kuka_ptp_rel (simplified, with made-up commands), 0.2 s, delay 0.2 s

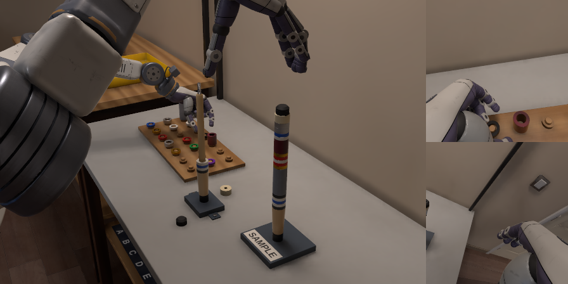R joints 127 39 -83 86 -90 97 -133, 556 -188 1226, 0 0 -100, 100 0 0, 96, tips 15 -12 123, 21 106 124, 4 106 125, -13 107 122, -28 104 102. L joints 84 78 -102 75 111 -28 21, 602 544 810, 23 -45 -86, -89 -45 0, 27, tips 16 -18 125, 16 -75 125, 6 -43 74, -10 -40 66, -21 -39 60. Torso joints 582. Base. Camera 386 -806 1424, 16 88 -44, 98 -19 -3

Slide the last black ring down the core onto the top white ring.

R: PTP_REL {A1 -0.02, A2 -0.07, A3 -0.02, A4 -0.05, A5 -0.02, A6 -0.01, A7 0.01}
L: PTP_REL {A1 -1.66, A2 -0.67, A3 0.75, A4 -1.37, A5 2.17, A6 0.43, A7 -2.35}
L: GRIP(26.6)
